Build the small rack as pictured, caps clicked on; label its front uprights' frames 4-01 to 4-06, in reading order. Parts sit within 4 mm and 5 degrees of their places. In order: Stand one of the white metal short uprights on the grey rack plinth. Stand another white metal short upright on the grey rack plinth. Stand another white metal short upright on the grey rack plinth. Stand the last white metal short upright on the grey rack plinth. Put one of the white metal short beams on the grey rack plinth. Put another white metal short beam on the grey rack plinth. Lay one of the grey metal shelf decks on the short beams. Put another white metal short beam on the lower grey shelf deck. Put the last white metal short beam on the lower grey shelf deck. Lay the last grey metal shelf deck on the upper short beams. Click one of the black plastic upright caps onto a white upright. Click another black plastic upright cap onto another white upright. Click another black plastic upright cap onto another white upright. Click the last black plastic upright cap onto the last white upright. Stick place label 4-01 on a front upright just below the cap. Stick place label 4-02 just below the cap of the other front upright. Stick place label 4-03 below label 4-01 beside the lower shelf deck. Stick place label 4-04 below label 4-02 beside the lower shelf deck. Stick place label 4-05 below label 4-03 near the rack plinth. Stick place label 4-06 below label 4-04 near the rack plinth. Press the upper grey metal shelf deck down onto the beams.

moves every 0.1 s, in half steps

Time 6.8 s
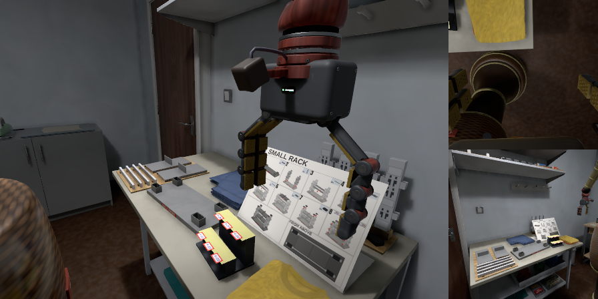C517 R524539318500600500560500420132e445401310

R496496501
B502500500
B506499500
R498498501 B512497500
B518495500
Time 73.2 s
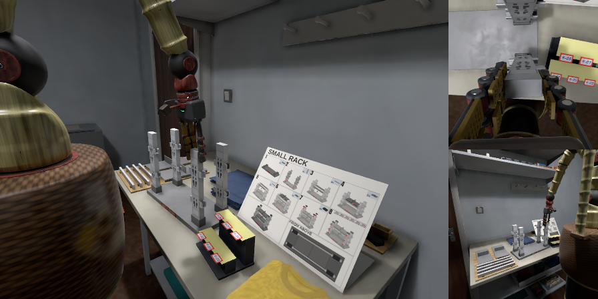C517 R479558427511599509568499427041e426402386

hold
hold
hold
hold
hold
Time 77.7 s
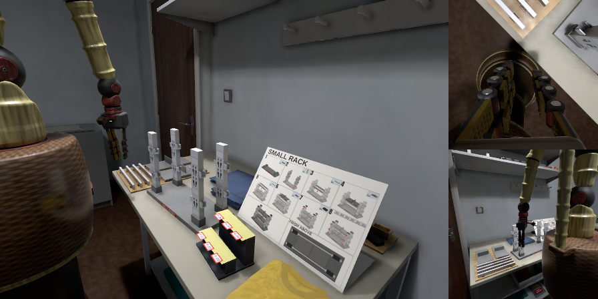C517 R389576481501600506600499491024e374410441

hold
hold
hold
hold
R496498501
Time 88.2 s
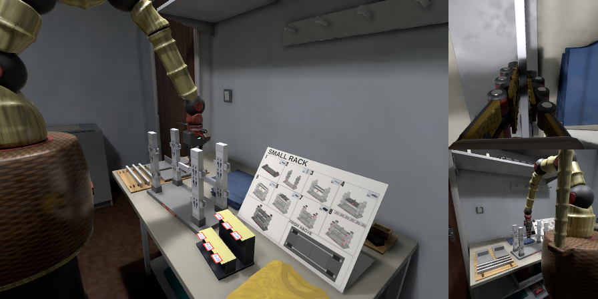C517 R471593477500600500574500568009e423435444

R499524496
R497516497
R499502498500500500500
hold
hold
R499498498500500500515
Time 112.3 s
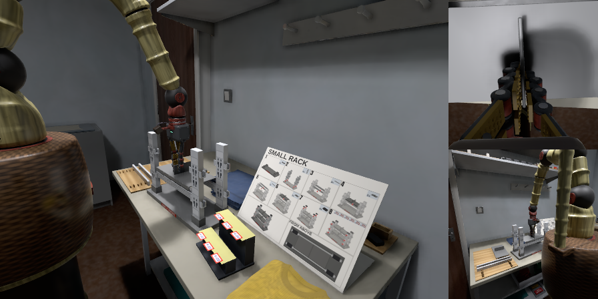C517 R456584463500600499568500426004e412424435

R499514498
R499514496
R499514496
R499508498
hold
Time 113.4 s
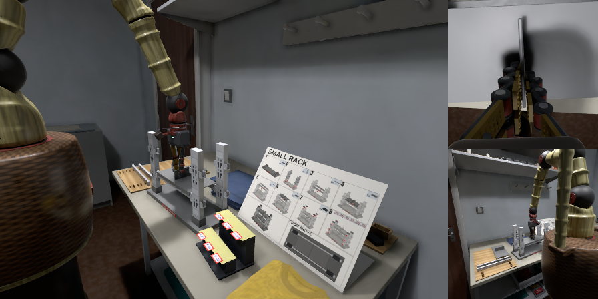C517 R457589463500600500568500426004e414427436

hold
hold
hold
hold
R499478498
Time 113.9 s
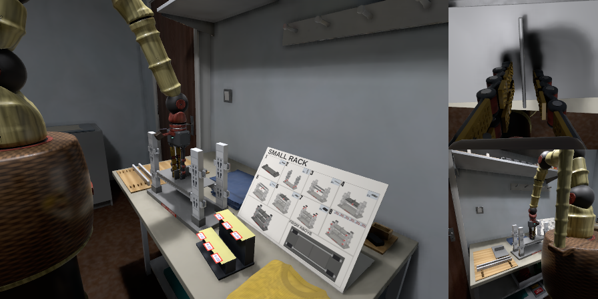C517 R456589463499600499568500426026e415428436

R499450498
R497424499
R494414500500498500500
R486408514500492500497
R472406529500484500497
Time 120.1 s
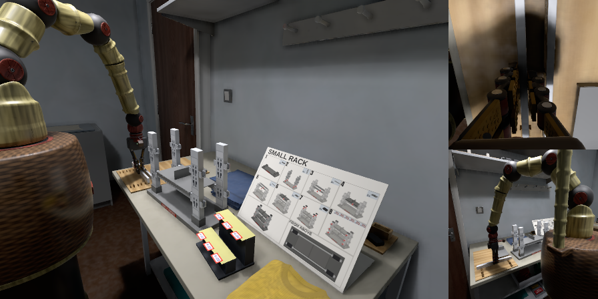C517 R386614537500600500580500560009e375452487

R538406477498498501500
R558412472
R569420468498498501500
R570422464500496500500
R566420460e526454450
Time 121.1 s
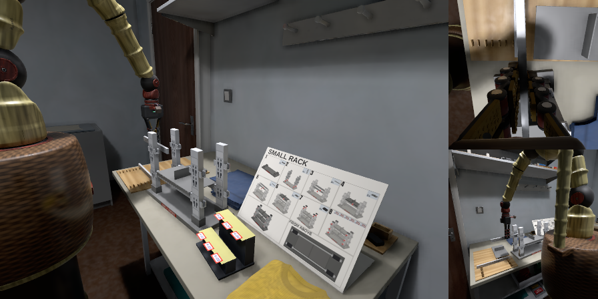C517 R416570517500600501577499564009e385419457

R548418440498498501500
R551422436498496501500
R557430434
R562440430497498499500
R567450426
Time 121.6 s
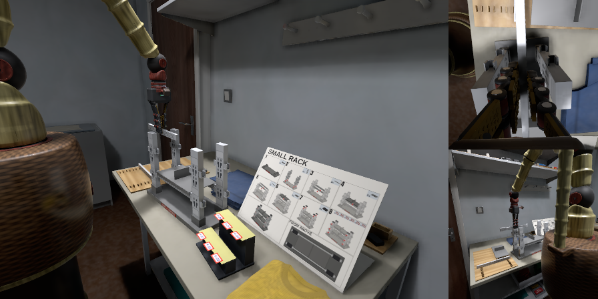C517 R431551501499600501576500566009e386408440

R570462423497498499500
R574470424
R576478423497498499500
R578484422497496499500
R577490420
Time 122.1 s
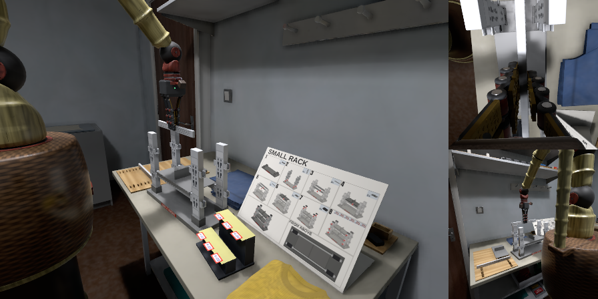C517 R451544481499600500574500567009e391405430

R575500425499498498500
R558532449
R538566475
R525580497
R517570511
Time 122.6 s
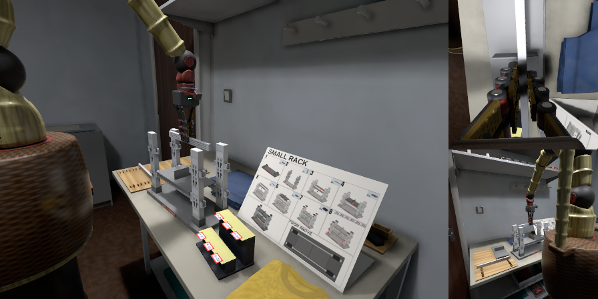C517 R465555470499600500573500568009e403411431

R507540508
hold
hold
hold
R501498497
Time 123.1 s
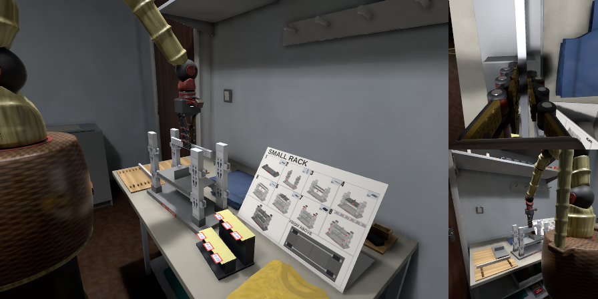C517 R465560472500600500573500568009e405414432

hold
R503500501
R504498499
R501496497
hold
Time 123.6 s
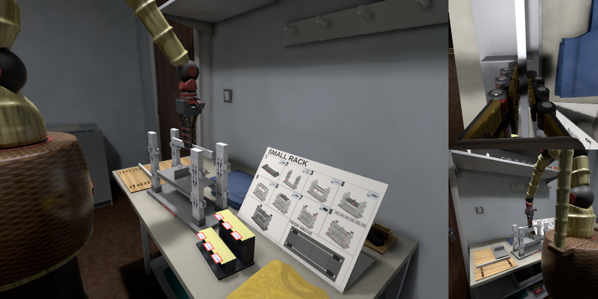C517 R467561472500600500573500568009e406415433

hold
hold
R511500507501506502500
R520504514501512502500
R515502512500510500500
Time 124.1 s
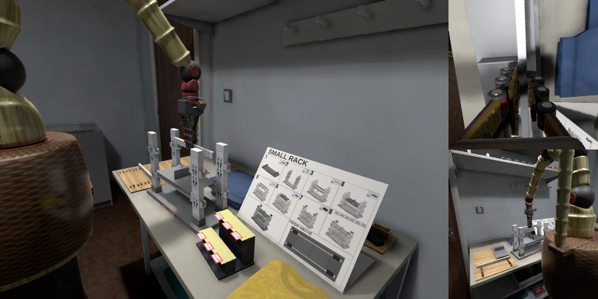C517 R469562474499600500576501565009e408416434

R503498508
R498494507501498497500
R500496506502494499500
R507500506500492500500
R510504505501492502500
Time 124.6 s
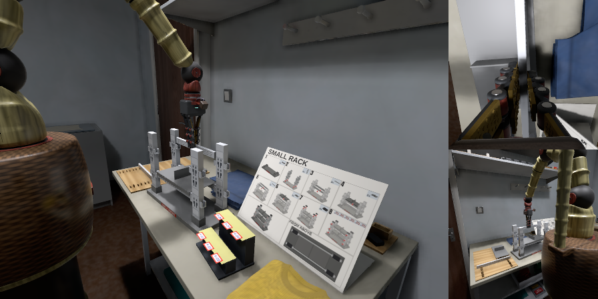C517 R470562476500600500575500566009e409417436

R509510501500494500500
R503518497
R498524494
R499522496
R499512498
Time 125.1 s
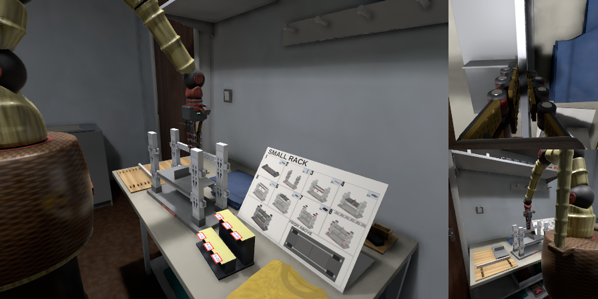C517 R471568477500600500573500568009e412421437

hold
hold
R499502496500500500515
hold
hold
hold
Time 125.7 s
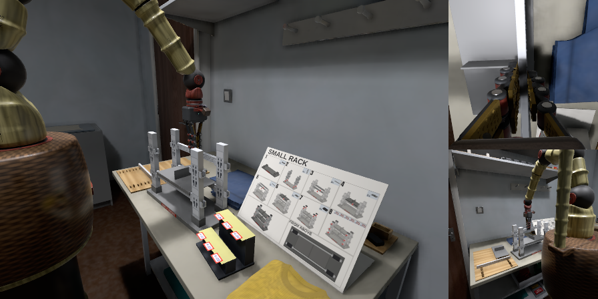C517 R471568477500600500573500568011e412421437

hold
hold
R497490497
R497464497
R496436500
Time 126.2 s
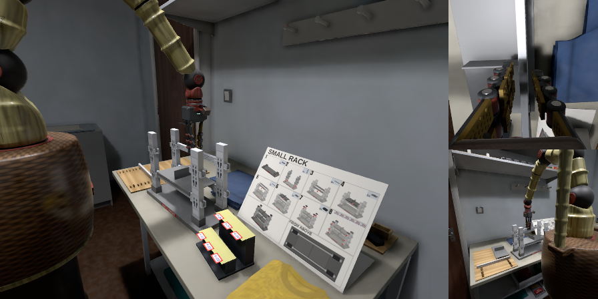C517 R471566477500600500573500568025e411420437

R483416511
R464414524
R442426541501502502500
R428444554
R422458559498502501500
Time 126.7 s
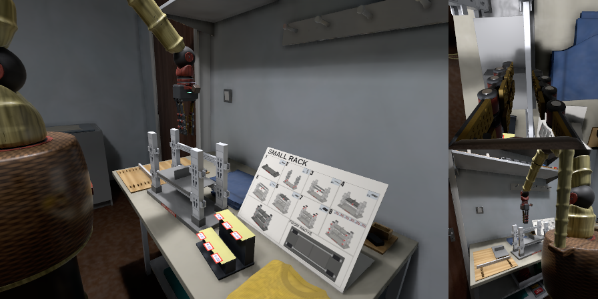C517 R460547485500600500574500567025e398409435

R419464562
R417476563501502502500
R417486563
R419502562501502502500
R422518565501502502500
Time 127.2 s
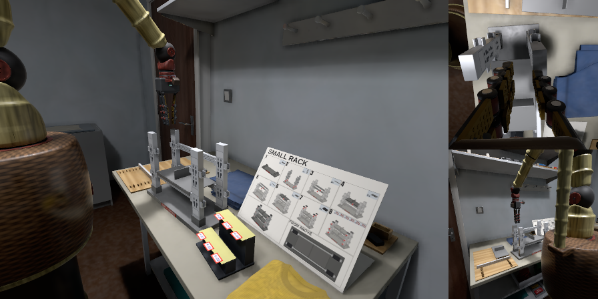C517 R437542503501600499575500566025e386406440

R428538565501502502500
R434554563503502501500
R442568558503502501500
R449576553503502501500
R452580550503502501500
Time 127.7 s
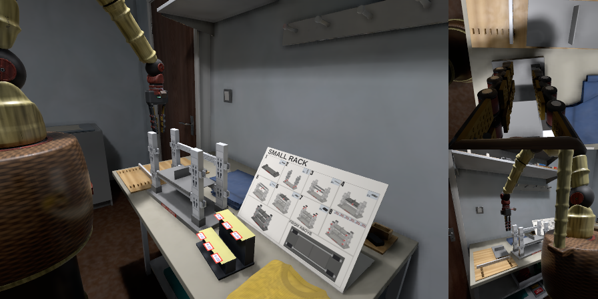C517 R421558520500600499576500564025e385414454

R453582547503502501500
R453582547503502501500
R451582546503502501500
R448582543502504499500
R443580542
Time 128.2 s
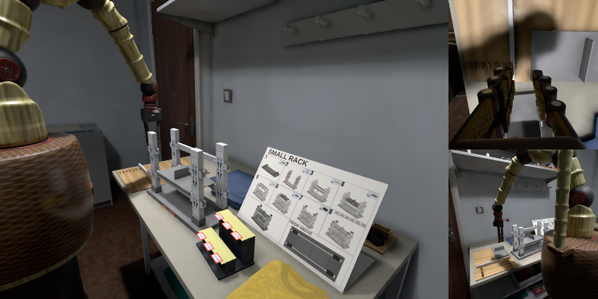C517 R407580533500600499578501562025e383429471

R438578540503504501500
R438578534
R451576523503502501500
R467568514502502499500
R485540506
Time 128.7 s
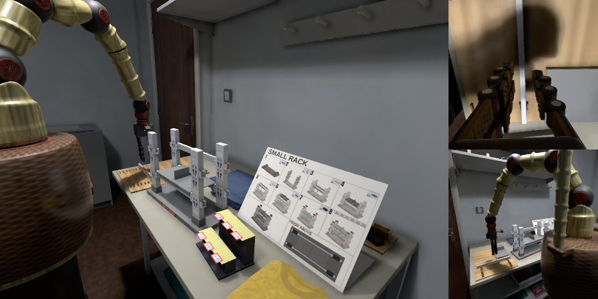C517 R394601542500600499580501560025e378445484

hold
hold
hold
hold
hold
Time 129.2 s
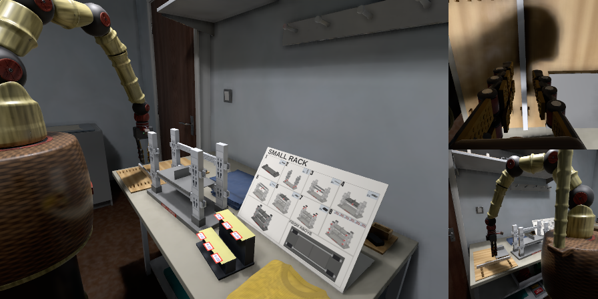C517 R393602542500600500580500560025e378446485

R497498499
R497496497
R497494497
R499494496
hold
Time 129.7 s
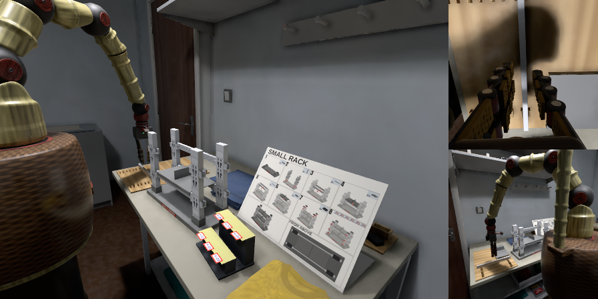C517 R393602542500600500580500560025e378446485

hold
R501526497
R500554496
R500560494
R501548497
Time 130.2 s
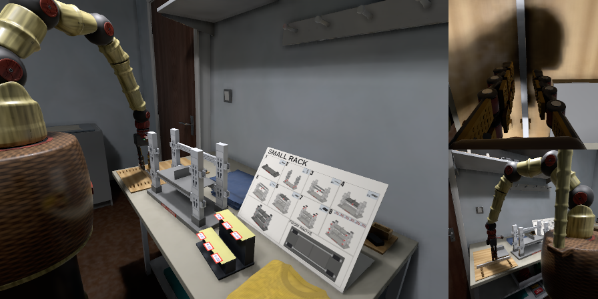C517 R393613542500600499580501560025e379453488

R500542496
R498538494
R499520496
hold
hold
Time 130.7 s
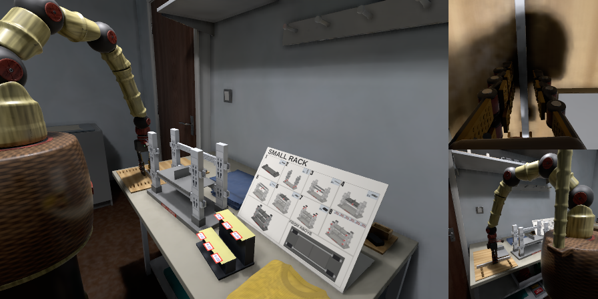C517 R393620542500600499580500560025e379460490

R499496496502500499476
hold
hold
hold
hold
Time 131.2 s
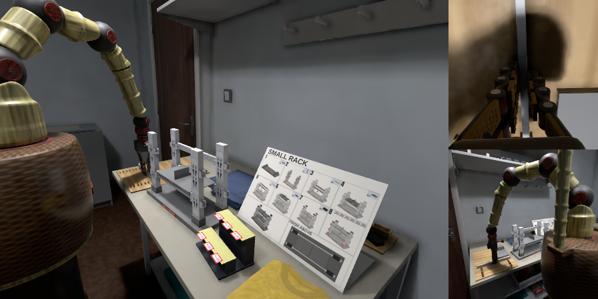C517 R393620542500600500580500560010e379460490

hold
hold
hold
R501492497
R499466498
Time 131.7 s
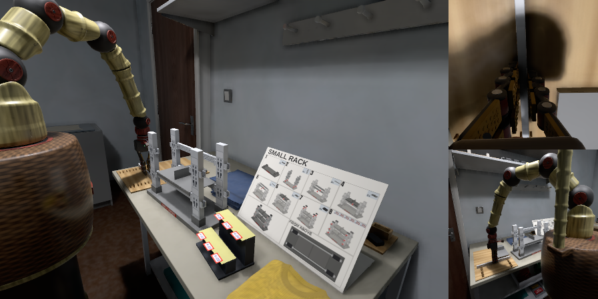C517 R393619542500600500580500560009e379459490

R497436492
R488418473500498500500
R479416448
R472422429498498501500
R470432419498498501500
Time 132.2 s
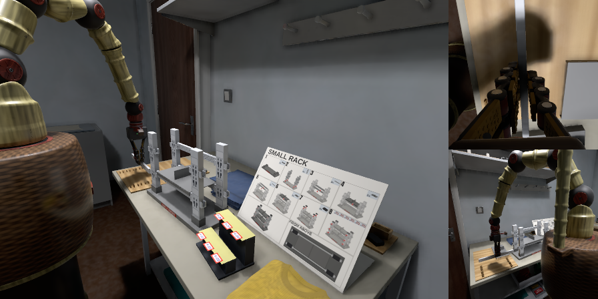C517 R388599530500600501579499561009e376441480

R479438414498498501500
R490440410498498501500
R505442409498496501500
R519444408
R532448409
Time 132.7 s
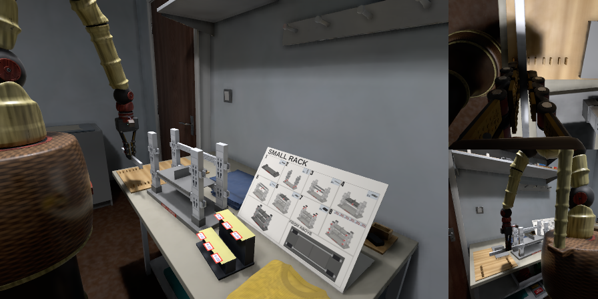C517 R389584507500600501577499563009e374423462

R544450411498498501500
R551454413
R556456415e519468437
R559458418497498499500e518472440
R562460419e517476442
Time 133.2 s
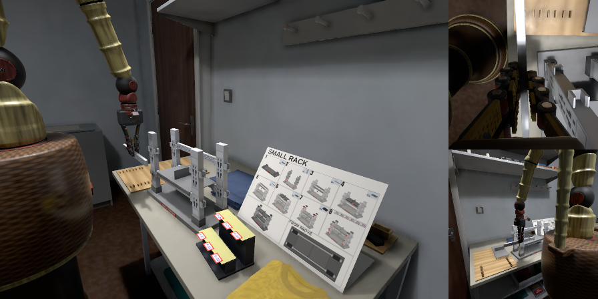C517 R404573484499600501576500565009e379412443

R564460421497498499500
R566460420
R570460423497498499500
R573462426
R575464427497498499500
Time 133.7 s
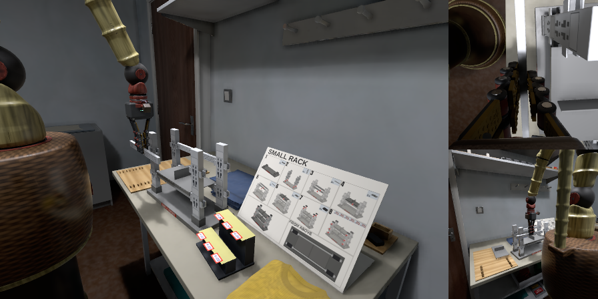C517 R422563464499600501575500566009e382405428

R579464432497496499500
R581468438
R581478447497498499500
R574498470
R562514494
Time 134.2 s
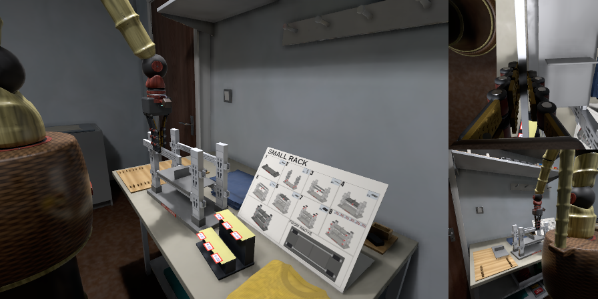C517 R443559453499600500574501568009e390404421

R535516502
hold
R499496496
hold
hold
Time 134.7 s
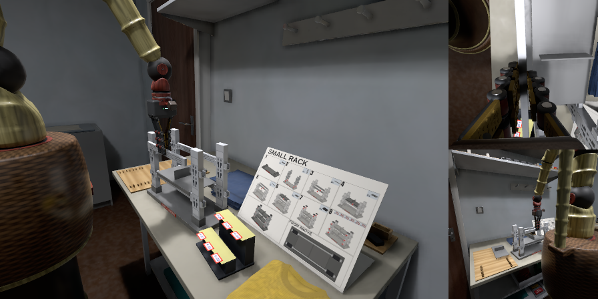C517 R445560453500600500574500568009e393406422

hold
hold
R502498499
hold
hold
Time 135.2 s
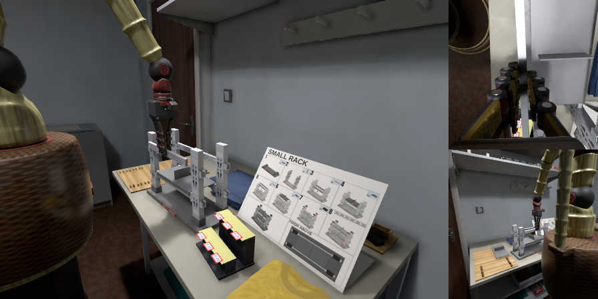C517 R446561453499600500574501568009e394406422

hold
R510500505501506497500
R520504514501512497500
R516502513500510500500
R503498509
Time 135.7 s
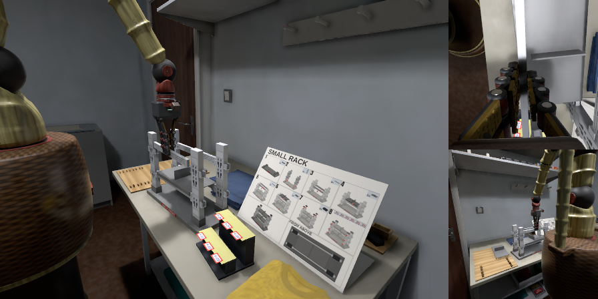C517 R449562456500600500578500563009e396408424

R498496507502498499500
R500496506502492499500
R506500504500490500500
R508504505500492500500
R507512502
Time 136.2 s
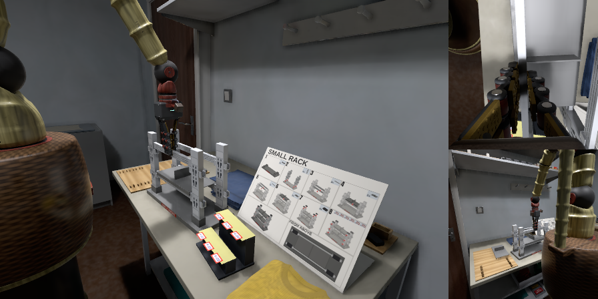C517 R450563458500600500574500568009e397409425

R504518499500498500500
R500522496
R499522496
R497514497
hold
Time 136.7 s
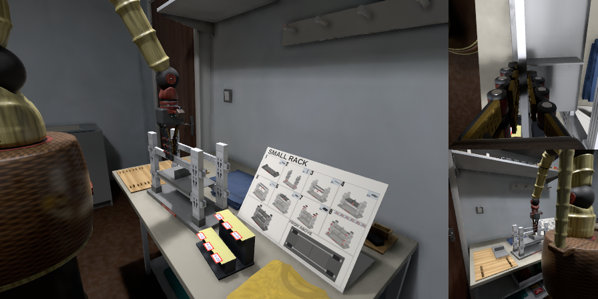C517 R451568458500600500573500568009e401412427

hold
hold
R499504496500500500515
hold
R497504497
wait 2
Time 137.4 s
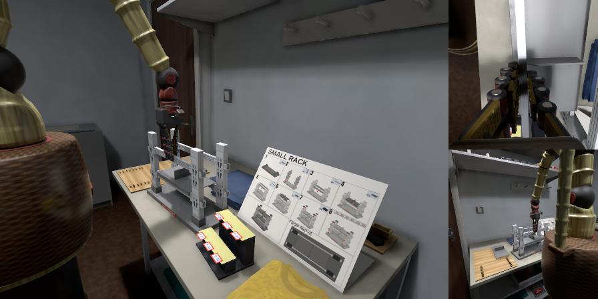C517 R451568458500600500573500568011e401412427

hold
hold
hold
R499480496
R499452498
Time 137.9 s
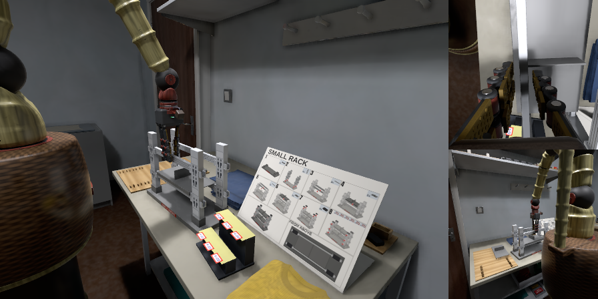C517 R451567458500600500573500568025e400411427

R506436517500500500505
R513438546500502500500
R521456575
R528476594500502500500
R531492600500504500500
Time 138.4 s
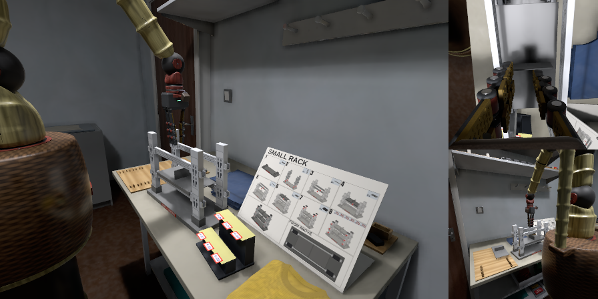C517 R455555473501600500574500567028e397409431

R528496598501504502500
R527500597503504501500
R525508595502504499500
R521522592502504499500
R518536589502504499500
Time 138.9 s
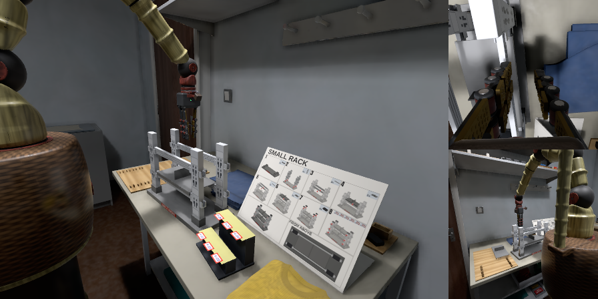C517 R462557500500600499577501564030e405418447

R510548586502506499500
R492556582
R475558577504504499500
R463558573504504499500
R455558570502504499500
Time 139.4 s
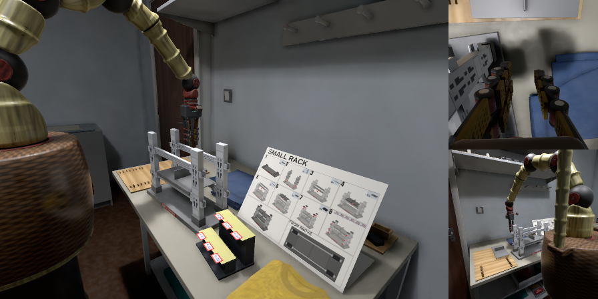C517 R459573523500600499579501561030e409433463

R452558567
R450558567504502499500
R450558567504504499500
R456560555
R469562537
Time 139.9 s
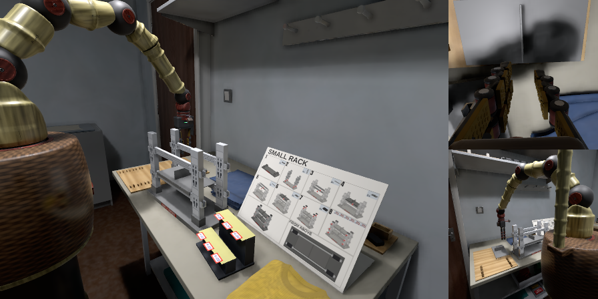C517 R447590542500600499581500559030e405448477

R482548520503500501500
R493520505
R499500498
hold
hold
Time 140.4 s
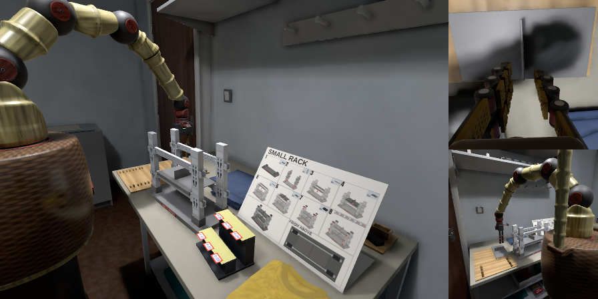C517 R444596545500600500581500559030e405453480

hold
hold
R499496496
hold
R499494496
